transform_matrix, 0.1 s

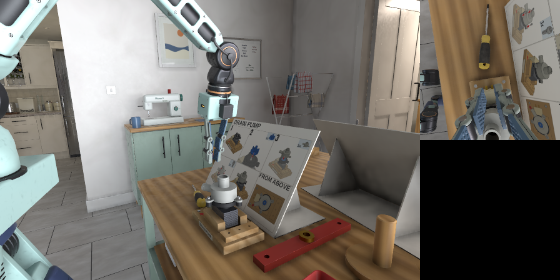R 520 151 193, -8 21 -97, 95 31 0, 17. Base. Camera 362 -501 374, 22 95 -20, 97 -23 -4
matrix: -0.304 0.950 -0.075 0.520 0.925 0.313 0.214 0.151 0.226 -0.005 -0.974 0.193; gripper: 0.017
base: 0.000 0.000 0.000

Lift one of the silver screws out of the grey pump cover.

matrix: -0.445 0.893 -0.065 0.536 0.884 0.450 0.125 0.108 0.141 -0.002 -0.990 0.193
